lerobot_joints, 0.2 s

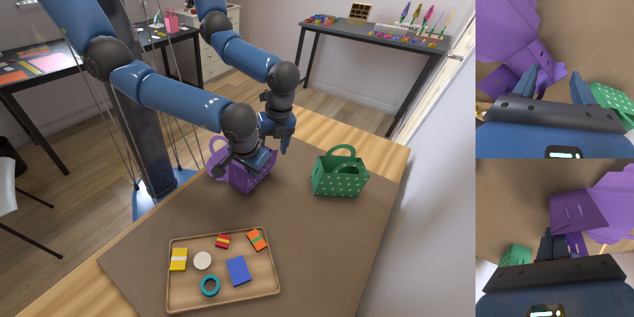R joints -15 20 65 20 -80 -78, 537 -19 86, 0 34 -94, -100 1 0, 5. L joints -17 19 72 0 -91 -25, 531 74 103, 0 0 -100, 67 74 0, 60. Torso joints 824. Base. Camera 768 -385 552, -45 56 -69, 77 64 2
{"right_j1.pos": -14.6, "right_j2.pos": 20.1, "right_j3.pos": 64.8, "right_j4.pos": 19.8, "right_j5.pos": -80.4, "right_j6.pos": -77.5, "right_grip.pos": 6, "left_j1.pos": -17.4, "left_j2.pos": 19.3, "left_j3.pos": 71.6, "left_j4.pos": 0.1, "left_j5.pos": -91.2, "left_j6.pos": -25.0, "left_grip.pos": 64, "t1.pos": 824.3, "forward.pos": 0.0, "left.pos": 0.0, "turn_left.pos": 0.0}

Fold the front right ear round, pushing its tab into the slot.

{"right_j1.pos": -14.6, "right_j2.pos": 20.2, "right_j3.pos": 64.5, "right_j4.pos": 19.8, "right_j5.pos": -80.2, "right_j6.pos": -77.6, "right_grip.pos": 6, "left_j1.pos": -18.0, "left_j2.pos": 18.6, "left_j3.pos": 71.5, "left_j4.pos": 0.1, "left_j5.pos": -90.2, "left_j6.pos": -24.3, "left_grip.pos": 64, "t1.pos": 824.2, "forward.pos": 0.1, "left.pos": -0.1, "turn_left.pos": 0.0}
